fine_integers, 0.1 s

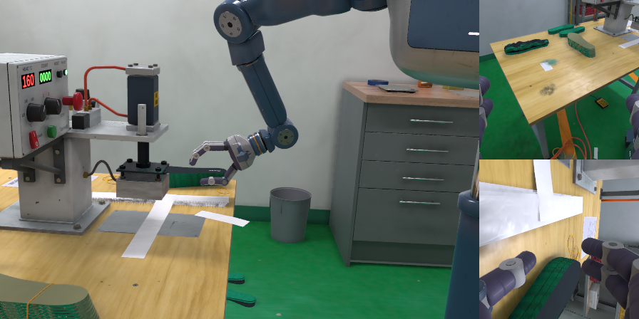R 196 -640 822, 76 -47 -46, 39 -24 89, 44, tips 0 -31 146, 12 30 147, -12 30 147. L 618 332 1004, 34 -88 -33, -94 -33 -7, 126, tips 0 75 145, 12 -74 147, -12 -74 147. Camera 869 419 1183, -58 -77 -25, -80 59 5
19564,-64047,82216,18353,10299,6245,4402,0,-3132,14551,1152,2961,14688,-1151,2999,14651,61833,33186,100407,17233,-12826,12909,12610,0,7514,14545,1152,-7405,14655,-1151,-7404,14656

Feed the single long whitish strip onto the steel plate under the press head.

done
